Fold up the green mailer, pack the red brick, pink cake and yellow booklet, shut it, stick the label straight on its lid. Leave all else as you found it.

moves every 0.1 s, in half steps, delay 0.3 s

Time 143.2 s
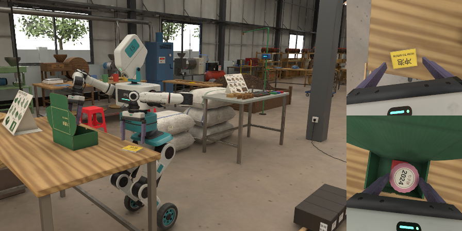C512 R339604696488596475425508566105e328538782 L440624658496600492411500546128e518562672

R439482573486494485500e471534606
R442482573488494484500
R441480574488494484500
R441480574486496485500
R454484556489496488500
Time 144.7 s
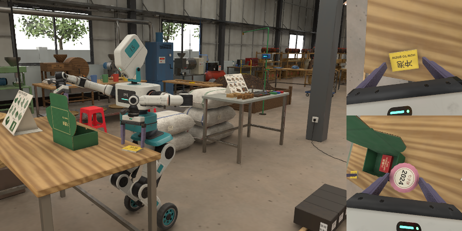C512 R311595729515587454426541553105e313554833 L440631657496600492411500546128e517564672

hold
L503500500500500500470
L500500500
hold
L500500500
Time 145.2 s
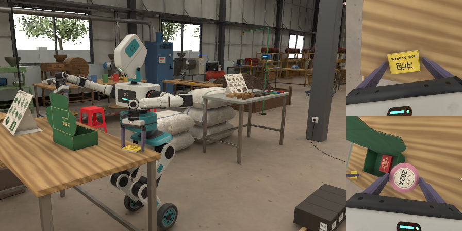C512 R311595729515587454426541553105e313553833 L440635657496600492411500546128e517564672

R500498500
hold
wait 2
L500494500
L492460500
L480428499500502500500
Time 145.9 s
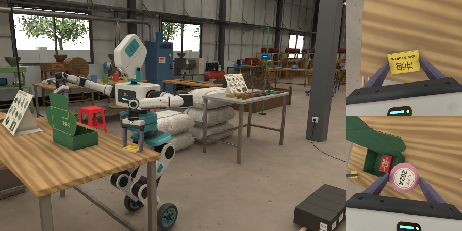C512 R311595729515587454426541553105e313553833 L440635657496600492411500546104e518564672

L449432501501508499500e451456480
L421452500501512499500e422446472
L407464502500512500500e410448474
L403468508499512501500
L405470515499512501500
